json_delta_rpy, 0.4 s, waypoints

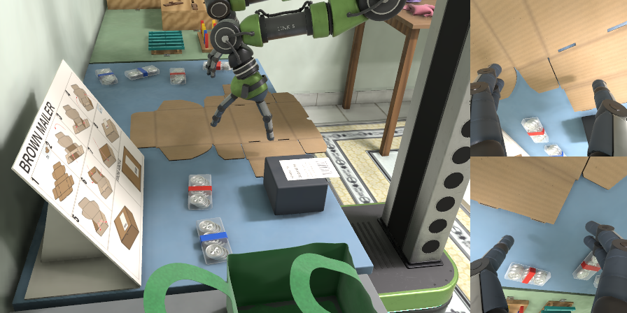R 543 -267 854, 12 -2 -99, 88 47 9, 104, tips 0 -61 146, 12 60 147, -12 60 147. L 551 148 863, 10 -4 -99, -89 45 -11, 126, tips 0 75 145, 12 -74 147, -12 -74 147. Base. Camera 722 1138 1416, -13 -83 -54, -99 14 2

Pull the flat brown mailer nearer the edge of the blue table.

{"right": {"position": {"x": 22.1, "y": 70.9, "z": 8.2}, "rotation": {"roll": -1.6, "pitch": -4.5, "yaw": 36.5}, "grip": 0.76, "thumb": {"thumb_x": 0.0, "thumb_y": 4.6, "thumb_z": 0.4}, "index": {"index_x": 0.0, "index_y": -4.3, "index_z": -0.3}, "middle": {"middle_x": 0.0, "middle_y": -4.3, "middle_z": -0.3}}, "left": {"position": {"x": 2.2, "y": 9.7, "z": 0.2}, "rotation": {"roll": 4.4, "pitch": -6.1, "yaw": -34.5}}}
